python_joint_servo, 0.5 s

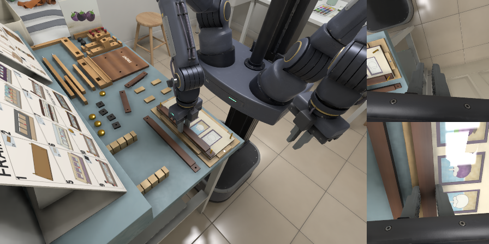R joints -18 57 17 105 -51 43 -17, 392 19 39, 0 0 -100, -100 0 0, 23. L joints 30 -4 13 123 -22 56 -25, 305 329 215, 1 0 -100, 35 94 0, 13. Torso joints 538. Base. Camera 742 344 634, -47 -44 -77, -74 67 7
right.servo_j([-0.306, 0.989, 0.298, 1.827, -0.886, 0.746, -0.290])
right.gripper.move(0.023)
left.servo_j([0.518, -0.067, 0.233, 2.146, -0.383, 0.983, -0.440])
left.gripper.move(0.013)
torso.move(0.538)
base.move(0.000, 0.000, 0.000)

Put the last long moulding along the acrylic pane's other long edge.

right.servo_j([-0.292, 0.973, 0.330, 1.826, -0.887, 0.781, -0.291])
right.gripper.move(0.038)
left.servo_j([0.519, -0.066, 0.232, 2.148, -0.385, 0.980, -0.439])
torso.move(0.539)
